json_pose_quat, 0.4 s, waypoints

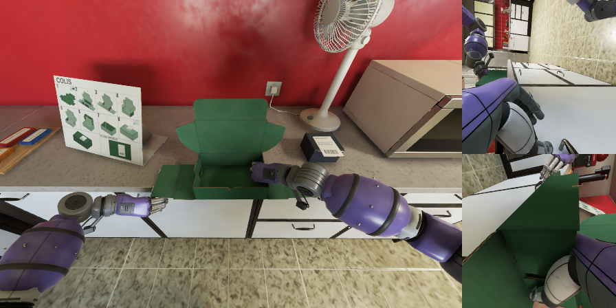R 497 -111 908, 72 -6 -69, 7 100 -2, 0, tips 13 33 125, 20 45 124, 4 48 123, -13 48 122. L 410 279 838, 69 -26 -68, 31 95 -5, 35, tips 15 -21 124, 21 -72 126, 4 -72 125, -12 -72 122. Base. Head 0 46. Camera 132 1 1386, 69 0 -72, 0 -100 0
{"right": {"position": [0.497, -0.111, 0.908], "rotation": [0.396, 0.030, 0.918, -0.022], "gripper": 0.000, "thumb": [0.013, 0.033, 0.125], "index": [0.020, 0.045, 0.124], "middle": [0.004, 0.048, 0.123], "ring": [-0.013, 0.048, 0.122]}, "left": {"position": [0.410, 0.279, 0.838], "rotation": [0.392, 0.135, 0.906, -0.087], "gripper": 0.035, "thumb": [0.015, -0.021, 0.124], "index": [0.021, -0.072, 0.126], "middle": [0.004, -0.072, 0.125], "ring": [-0.012, -0.072, 0.122]}, "base": [0.000, 0.000, 0.000], "head": [0.000, 0.805]}

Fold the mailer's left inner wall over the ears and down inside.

{"right": {"position": [0.497, -0.115, 0.896], "rotation": [0.399, 0.031, 0.916, -0.027], "thumb": [0.016, 0.052, 0.119], "index": [0.020, 0.039, 0.122], "middle": [0.004, 0.047, 0.123], "ring": [-0.012, 0.046, 0.120]}, "left": {"position": [0.416, 0.271, 0.896], "rotation": [0.389, 0.167, 0.890, -0.169], "thumb": [0.015, -0.022, 0.124], "ring": [-0.013, -0.072, 0.121]}, "base": [0.000, 0.000, 0.001]}
